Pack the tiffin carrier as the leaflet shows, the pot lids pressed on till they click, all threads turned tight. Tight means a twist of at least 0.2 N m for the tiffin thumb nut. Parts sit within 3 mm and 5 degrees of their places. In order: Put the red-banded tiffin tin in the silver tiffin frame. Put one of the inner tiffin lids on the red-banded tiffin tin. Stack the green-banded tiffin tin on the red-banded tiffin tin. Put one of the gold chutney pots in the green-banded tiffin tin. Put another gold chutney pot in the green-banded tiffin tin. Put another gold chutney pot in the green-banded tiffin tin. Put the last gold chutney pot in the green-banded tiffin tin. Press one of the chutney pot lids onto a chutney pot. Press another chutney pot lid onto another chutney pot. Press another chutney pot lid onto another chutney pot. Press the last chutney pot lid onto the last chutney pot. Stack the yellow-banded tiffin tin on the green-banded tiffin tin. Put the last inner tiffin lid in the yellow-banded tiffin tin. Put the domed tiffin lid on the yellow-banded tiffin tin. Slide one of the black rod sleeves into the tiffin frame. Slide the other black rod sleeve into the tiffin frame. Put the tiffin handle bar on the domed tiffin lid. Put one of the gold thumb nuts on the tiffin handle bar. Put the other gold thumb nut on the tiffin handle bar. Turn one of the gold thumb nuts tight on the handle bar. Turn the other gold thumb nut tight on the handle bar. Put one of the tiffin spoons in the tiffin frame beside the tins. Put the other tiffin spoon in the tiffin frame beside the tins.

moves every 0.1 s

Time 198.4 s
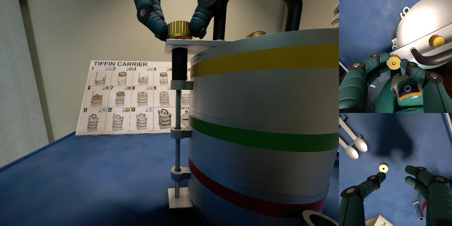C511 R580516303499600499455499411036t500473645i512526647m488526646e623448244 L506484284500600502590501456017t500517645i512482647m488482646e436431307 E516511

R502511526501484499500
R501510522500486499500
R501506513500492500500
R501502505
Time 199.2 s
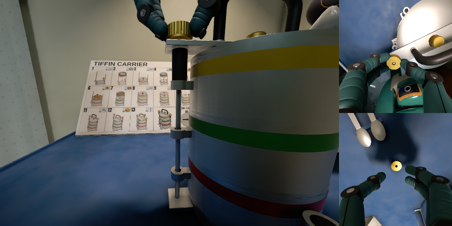C511 R581524312500600500474500403036t500473645i512526647m488526646e620453250 L506485284500600501590501456017t500517645i512482647m488482646e436431307 E516511

R500531499
R499526501
R499519500
R500513500
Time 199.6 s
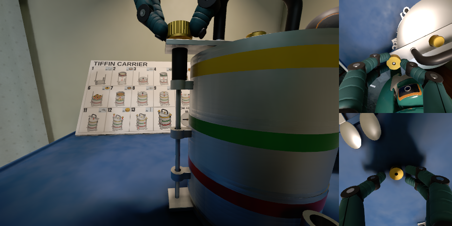C511 R581534312500600500474500403036t500473645i512526647m488526646e620458252 L506484284500600501590501456017t500517645i512482647m488482646e436431307 E516511

R500507500
hold
hold
Rt500505500i500495500m500495500
hold
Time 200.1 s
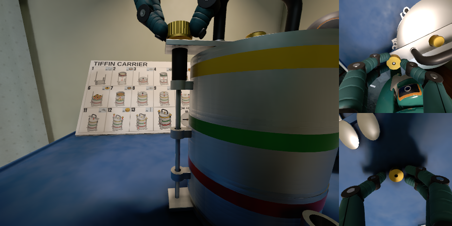C511 R581535312500600500474500403035t500473645i512526647m488525646e620459252 L506484284500600501590501456017t500517645i512482647m488482646e436431307 E516511

Ri500495500
Rt500505500i500495500m500495500
Rt500504500i500495500m500495500
Rt500504500i500495500m500495500
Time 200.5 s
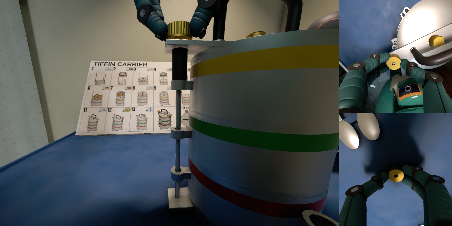C511 R581535312500600500474500403022t500480645i512519647m488518647e620459252 L506484284500600501590501456017t500517645i512482647m488482646e436431307 E516511

Rt500504500i500495500m500495500
Rt500499500i500499500m500495500
Rt500503499i500497499m500498499
Rt500508497i500494498m500495498
Rt500511496i500493497m500495497
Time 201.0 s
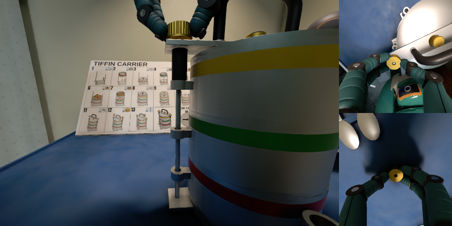C511 R581535312500600500474500403020t500480646i512518647m488516647e620459252 L506484284500600501590501456017t500517645i512482647m488482646e436431307 E516511

Rt500508497i500495498m500496498
Ri500494498m500495498
hold
Rt500508498i500493498m500494498
hold
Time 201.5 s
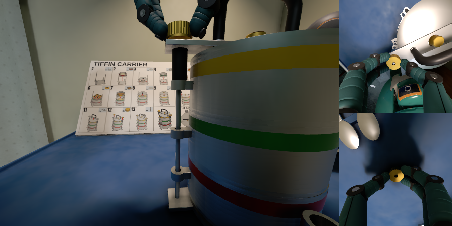C511 R581535312500600500474500403018t500482645i512518647m488517646e620459252 L506484284500600501590501456017t500517645i512482647m488482646e436431307 E516511

hold
R500487500500498500500t500508497m500493498e499489498
R499473499500495500500t500509497e499485497
R496460497500491500500i500492498e499481495
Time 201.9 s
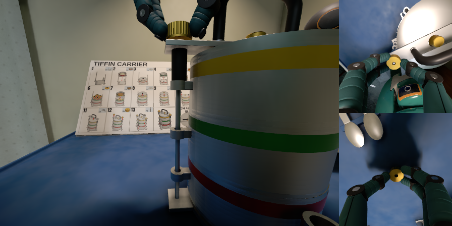C511 R581531312500600500476500403018t500482645i512518647m488516646e620455251 L506485284500600501590501456017t500517645i512482647m488482646e436432307 E516511

R493455494500486500500
R490450492500483500500t500510496i500491497m500492497
R487453489499483500500
R486453488499483500500
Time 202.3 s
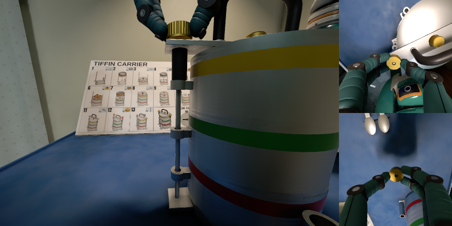C511 R576509309500600500500500400018t500482645i512517647m488516646e619447248 L506484284500600501590501456017t500517645i512482647m488482646e436432307 E516511

R485453488500483500500m500492498
R484454487500484500500
R482455486500484500500
R480457484499484500500e490481500
